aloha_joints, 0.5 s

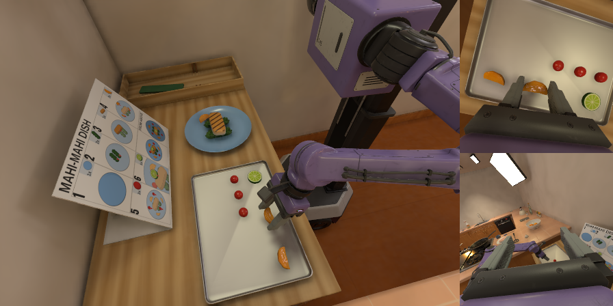R joints 166 38 56 118 56 -20 107, 371 79 554, 22 97 -7, 97 -23 -10, 94. L joints 107 108 63 123 47 75 11, 419 477 56, 38 8 -92, 20 -98 0, 49. Torso joints 729. Camera 508 701 593, -1 -64 -77, -99 10 -7
[1.860, 1.877, 1.095, 2.145, 0.817, 1.302, 0.193, 0.52, 2.900, 0.670, 0.979, 2.060, 0.971, -0.349, 1.868, 1.00, 0.729]

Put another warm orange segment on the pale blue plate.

[1.903, 1.428, 1.106, 2.179, 0.665, 1.595, 0.876, 0.49, 2.900, 0.671, 0.978, 2.061, 0.970, -0.349, 1.868, 1.00, 0.729]
